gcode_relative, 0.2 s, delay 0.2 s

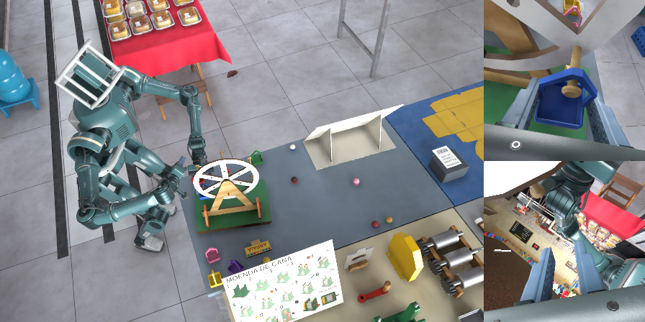R 456 -217 350, -5 95 -32, -63 -28 -73, 24. L 519 -212 145, 25 -76 -60, -95 -31 -1, 52. Base. Camera 1007 -1119 1631, -19 58 -79, 98 20 -9

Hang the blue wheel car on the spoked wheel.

T2 G91 G1 X0.2 Y0.0 Z-0.8 A-0.3 B0.0 C0.0 S48.0
